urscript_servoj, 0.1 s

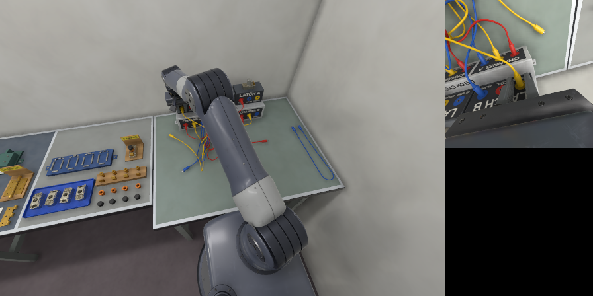R joints -19 63 45 -5 58 20, 707 199 137, 25 0 -97, 0 100 0, 24. Torso joints 538. Base. Camera 13 140 753, 56 -12 -82, -20 -98 0
servoj([-0.3235, 1.0994, 0.7803, -0.0901, 1.0198, 0.3568])
rq_move(198)
set_torso([0.538])
set_base([0.000, 0.000, 0.0000])

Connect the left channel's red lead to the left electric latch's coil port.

servoj([-0.3247, 1.0943, 0.7894, -0.0913, 1.0127, 0.3591])
